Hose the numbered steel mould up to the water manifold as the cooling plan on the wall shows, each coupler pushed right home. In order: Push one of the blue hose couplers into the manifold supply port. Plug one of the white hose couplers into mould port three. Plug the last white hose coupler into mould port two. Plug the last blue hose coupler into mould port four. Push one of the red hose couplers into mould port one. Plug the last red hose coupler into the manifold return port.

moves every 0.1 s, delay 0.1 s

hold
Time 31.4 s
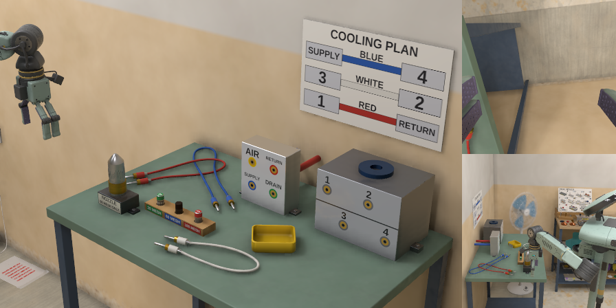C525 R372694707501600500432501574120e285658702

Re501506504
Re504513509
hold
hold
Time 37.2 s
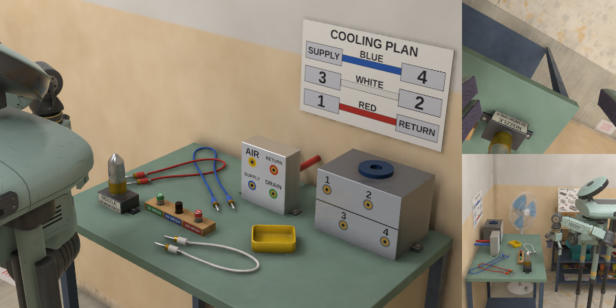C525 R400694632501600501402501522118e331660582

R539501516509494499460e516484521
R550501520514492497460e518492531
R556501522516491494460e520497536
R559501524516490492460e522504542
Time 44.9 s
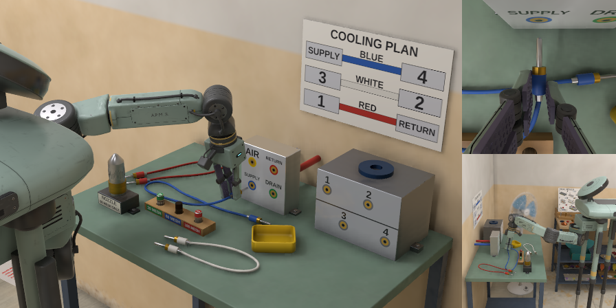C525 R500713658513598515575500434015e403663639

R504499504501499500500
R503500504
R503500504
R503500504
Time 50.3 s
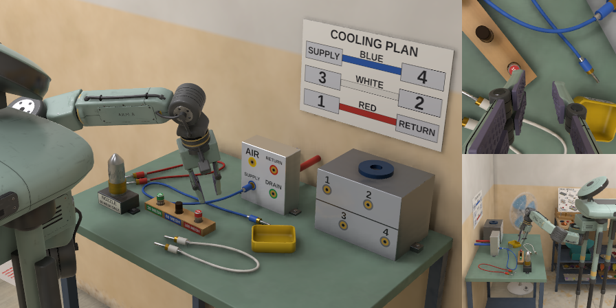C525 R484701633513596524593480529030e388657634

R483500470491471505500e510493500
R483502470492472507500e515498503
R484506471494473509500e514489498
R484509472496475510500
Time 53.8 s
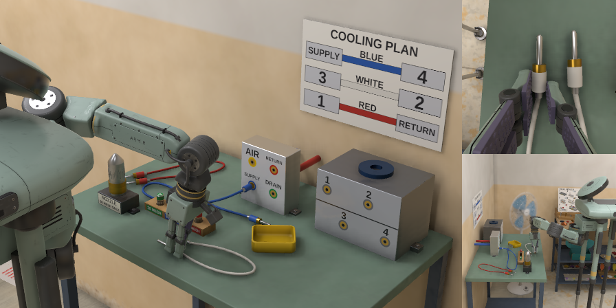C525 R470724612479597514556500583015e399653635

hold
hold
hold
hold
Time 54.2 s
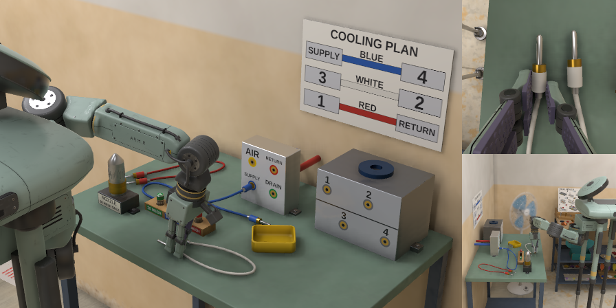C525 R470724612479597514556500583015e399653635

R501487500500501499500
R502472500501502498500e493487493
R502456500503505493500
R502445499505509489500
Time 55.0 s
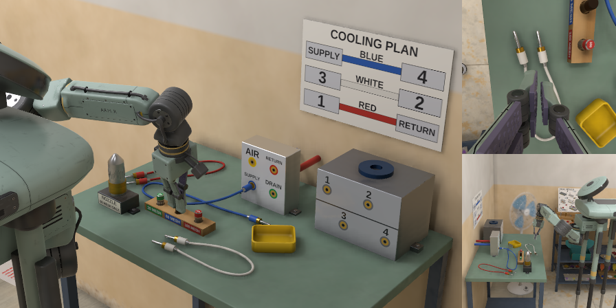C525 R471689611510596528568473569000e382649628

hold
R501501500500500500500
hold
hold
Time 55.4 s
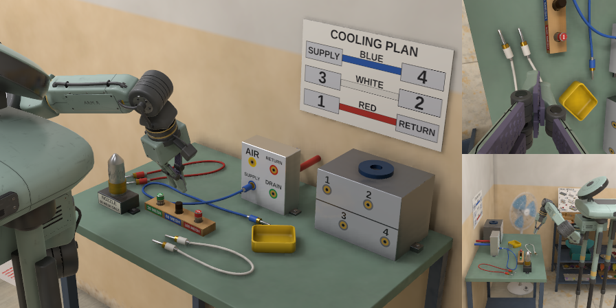C525 R471683611517594531569466565000e381649627

R499512500497497502530
R499526501494494505500
R499539502492490510500
R498545502490486513500
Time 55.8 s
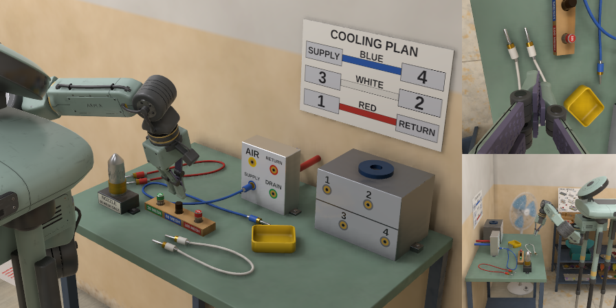C525 R471691611510596526566474571005e384649629

R498542502490487514500
R498536502492489513500
R498527502495493509500
R497519501497496505500
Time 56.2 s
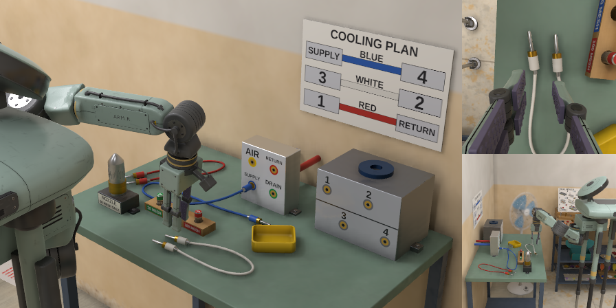C525 R470709612486598512554497584030e393650632

R498509500499498502500
hold
hold
hold
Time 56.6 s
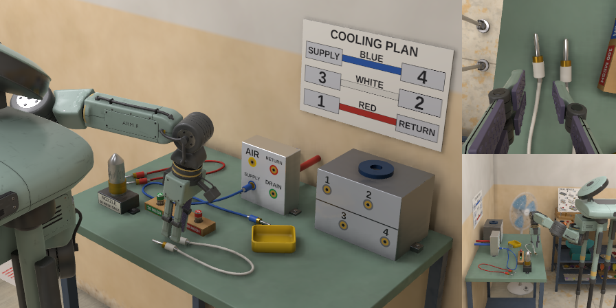C525 R470712612483598510552500585030e394651633

R498508502500501500500
R495515503501502501500
R495518503
R497517502501501501500
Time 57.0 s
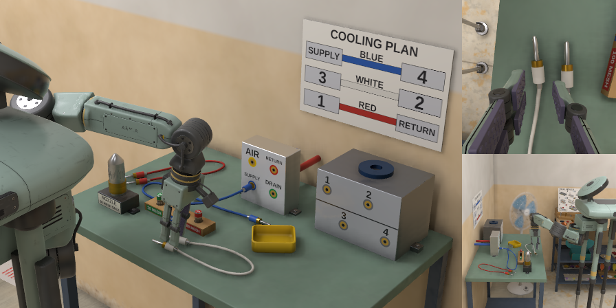C525 R468718613482598511554500584030e393653634

R499514501
R500511500500501501500
R500509500e502500500
R500506500
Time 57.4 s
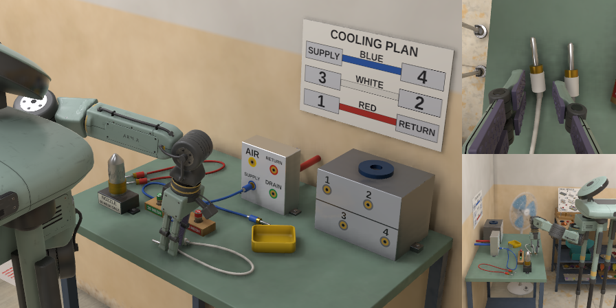C525 R468723614481597512555500584030e394654634

hold
R500501500
R500501500500500500470
hold
hold
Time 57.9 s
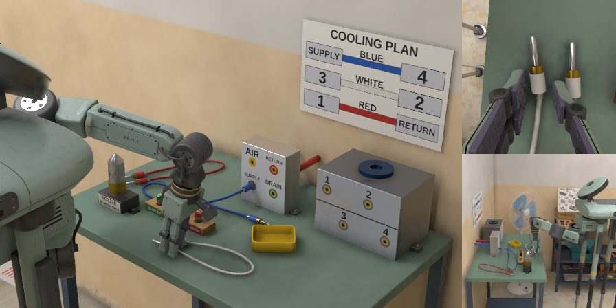C525 R468724613481597512555501584026e394654634

hold
hold
hold
hold
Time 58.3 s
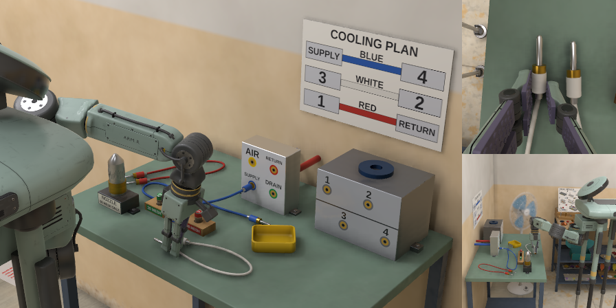C525 R468724613481597512555500584015e394654634

hold
hold
hold
hold
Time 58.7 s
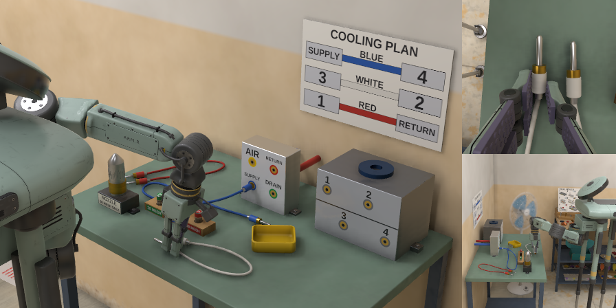C525 R468724613481597512555500584015e394654634

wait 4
R499501500
hold
hold
R501487500500501499500
R502472500501502498500
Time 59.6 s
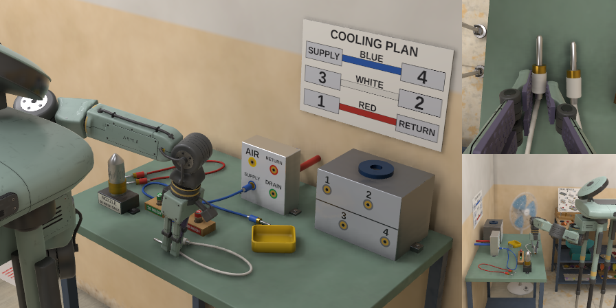C525 R468722613482598512555500583015e393654634

R502456499503505494500
R502445498505509489500
R501439498508512484500
R501439498511512482500
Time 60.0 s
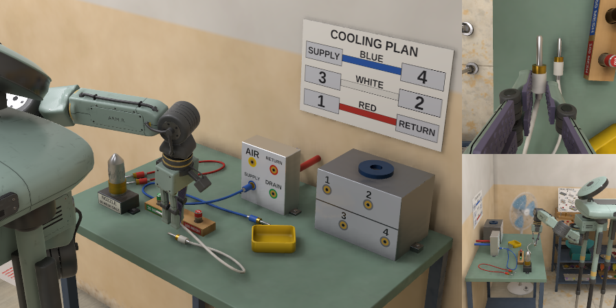C525 R469699613500598521564483575015e384650629

R502438499512513482500
R502437499513514483500
R502438499515513485500
R503437499516513486500e491495493
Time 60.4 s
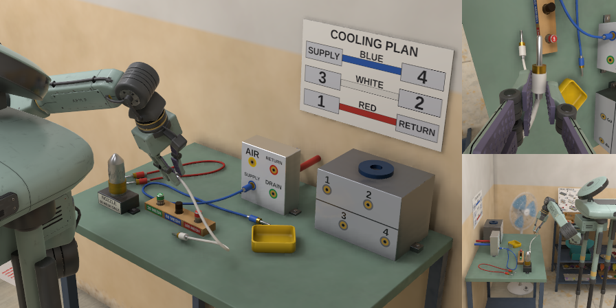C525 R469671612530588538569453555015e375651626

R504437499515512490500
R505436499515512494500
R508436499514512497500
R512439499512511499500
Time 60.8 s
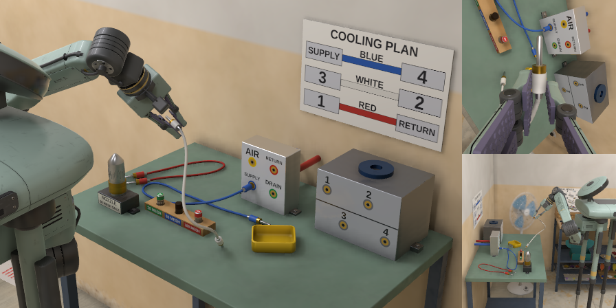C525 R471643612546575548571437530015e377644623

R522442497511511501500
R532449496510511501500e541478498
R544460496508511501500e565490510
R552472495506511502500e578499514
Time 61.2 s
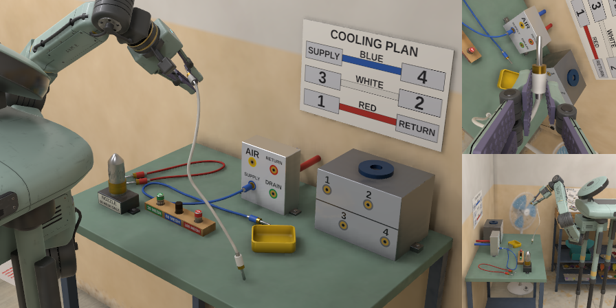C525 R484621610553569549576435509015e396636623

R560483494505512502500e575502507
R562493493505512502500e562503500
R564499492506512502500e554504496
R564505492506512502500e546504494
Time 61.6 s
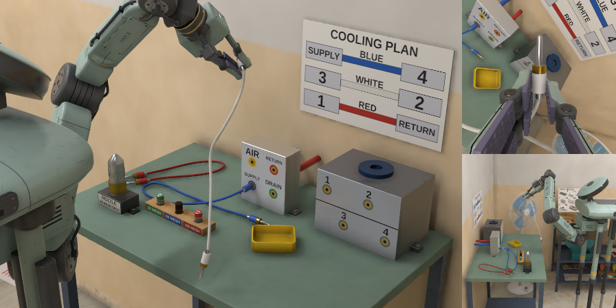C525 R511616607558568544579439490015e425636623

R560514492506512502500
R557525492506512502500
R546539493506511504500
R534551493505511507500
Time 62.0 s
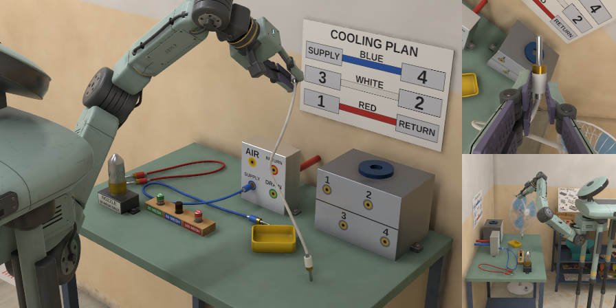C525 R534626604562568540579445472015e439640622

R521560494504511510500e511525513
R509563495503511511500e504525514
R503563497501511514500e504525513
R502564499499510518500e509525510
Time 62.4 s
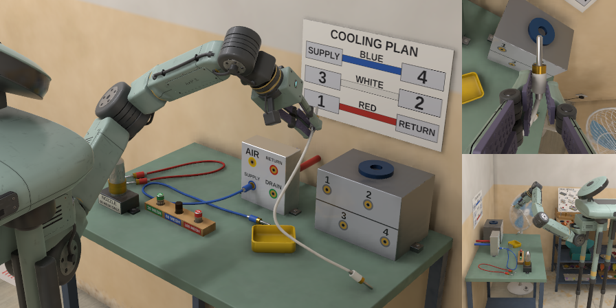C525 R540653602556576534581461456015e442651628

R504564502497510521500e515523505
R506562504495510523500e519523501
R509562507494510524500e523525499
R511561509493510522500e524524497
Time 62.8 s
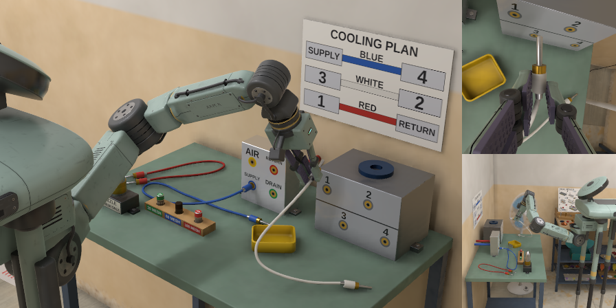C525 R542681604531593521582485445015e451662629

R513558510493509519500e519515495
R514556513494509516500e518515494
R514549513495507511500e516519496
R512540511497504505500e510520499
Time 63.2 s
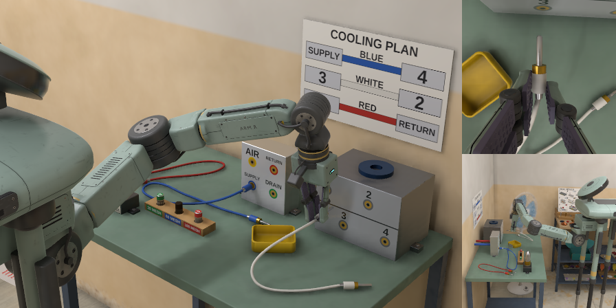C525 R548706609509599509576499436015e459670627

R509530509
R506521506501501500500
R503511503
hold
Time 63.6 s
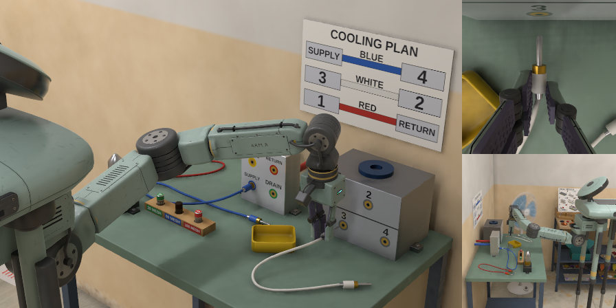C525 R551716612507599509575500434015e461675627

hold
R500499500
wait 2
R500500501
R501500502499499500500
R503500504
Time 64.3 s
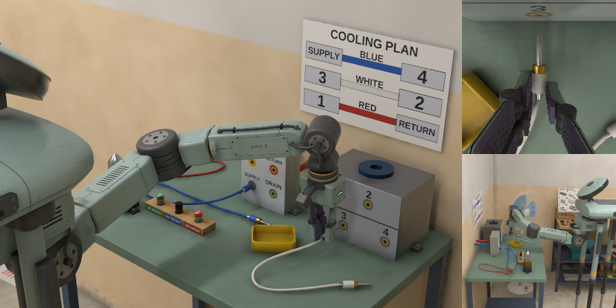C525 R551716612507599509575500434015e461675627

R504499504
R503500504
R503500504
R504500504
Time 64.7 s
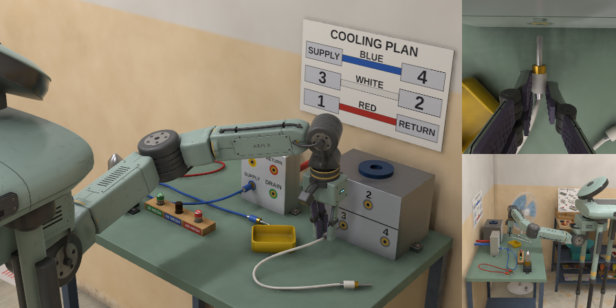C525 R553716614507599508576500435015e462676627

R504500503
R504500503
R503500504
R503500504
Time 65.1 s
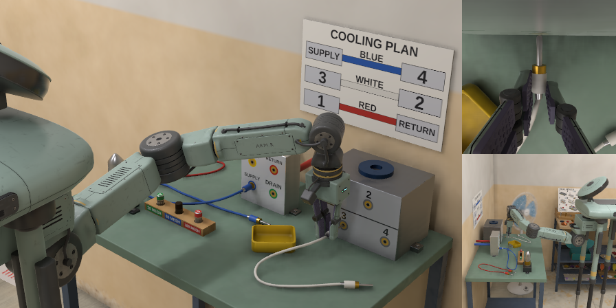C525 R554716616507599508576500435015e463676626

R504500505
R503500504
hold
hold
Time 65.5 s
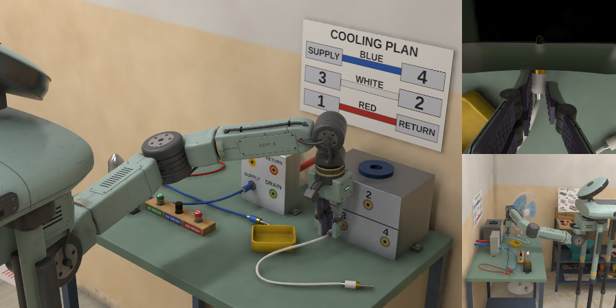C525 R556716617507599508576500434015e464676625

R502500503503500498500
R505499506505500496500
R507499508504500496500
R508499510503500497500e498496500
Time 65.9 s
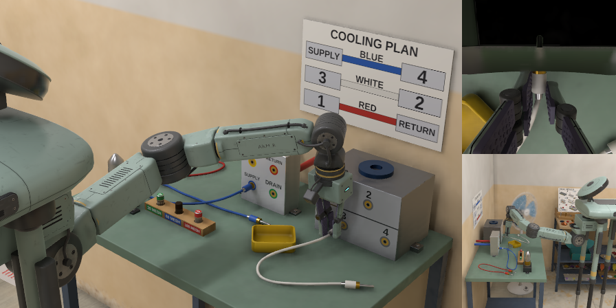C525 R557716618510599511575500434015e464676625

R509499511
R511499514502500497500
R511500514
R509499512503500497500
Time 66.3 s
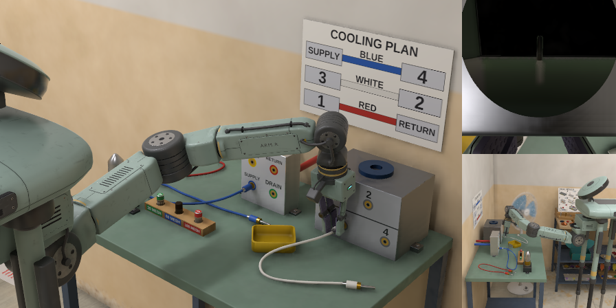C525 R559716621511599512575500434015e465675625

R509499512
hold
R508500512502500498500
R508500511
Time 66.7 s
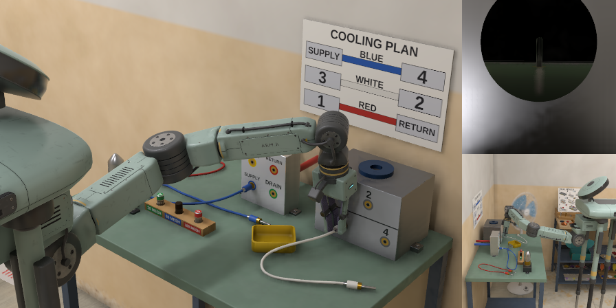C525 R559716621511599512575500434015e465675624

R505500507502500498500
R502500503501500499500
R499500501
R498500499500500500500
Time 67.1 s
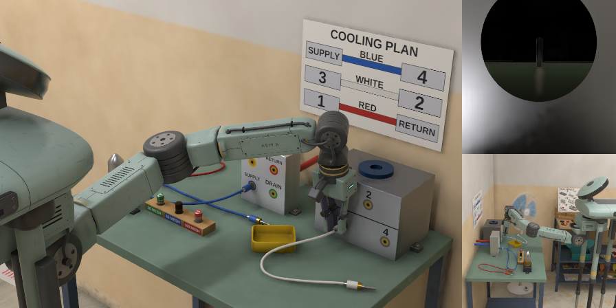C525 R559716621511599513575500434015e465675625

R498500498
hold
hold
R500499500500500500500
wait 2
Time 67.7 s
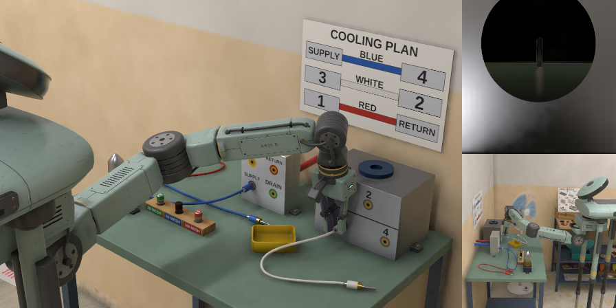C525 R559716621512598513575500434015e465675625

hold
R499500499500500500515
hold
hold
hold
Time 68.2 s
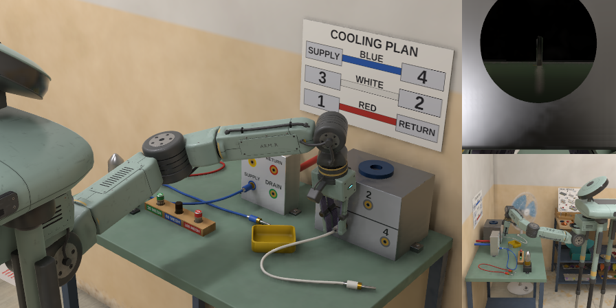C525 R559716621512598513575500434025e464676625

hold
hold
R499496498500501500500
R494486493499503500500
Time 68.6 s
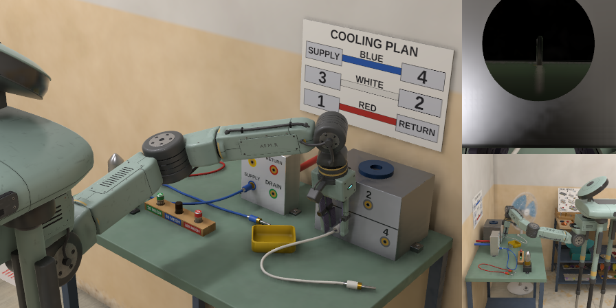C525 R559715621512598513575500434030e464675625

R490476487500508498500
R489472481501518494500
R490474475501526491500e479494513
R493482469502528492500e483497510
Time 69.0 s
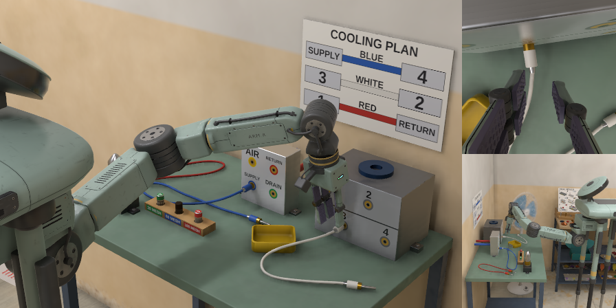C525 R555704613522597510556495417030e458672629

R496489465504530493500e489502507
R500496463504531494500e498506503
R501501464503529496500e502509501
R501505463502530497500e504511500
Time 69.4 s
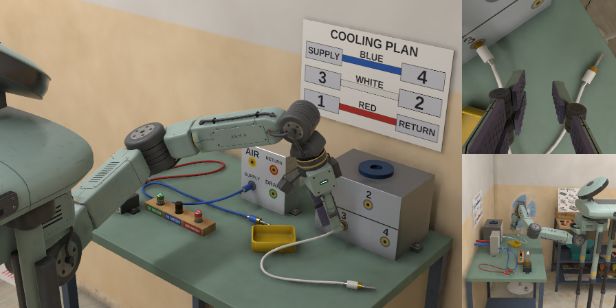C525 R554702596534594502513497401030e455674631

R501509466501528497500e503513501
R500514471500524496500
R499516477500518496500
R499516484500511497500
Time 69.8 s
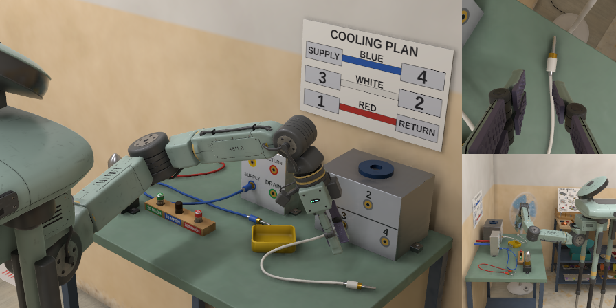C525 R554707583538592490477499403030e456681631

R499512491500506499500
R499507496
hold
R500500501
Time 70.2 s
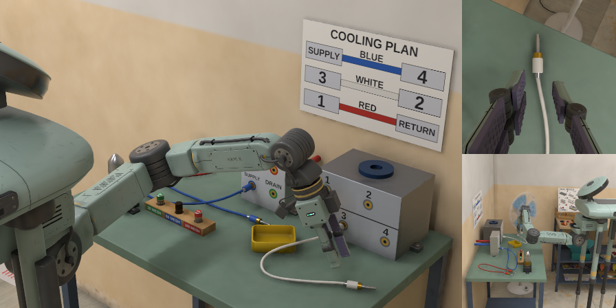C525 R554710581538592489472500404030e456684632

hold
R502502500500500501500
R507507498502500504500
R511512496503500508500
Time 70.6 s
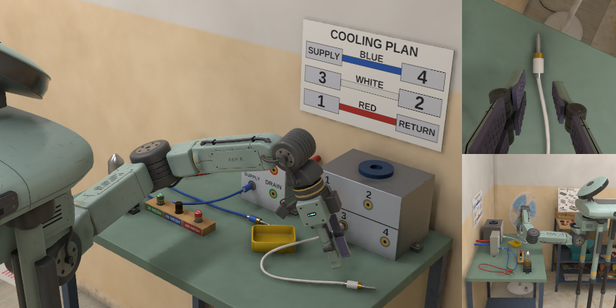C525 R555712581536593489472500404030e459683630

R512513496503499510500
R510514498503499510500
R508514498503500508500
R505515498502500506500
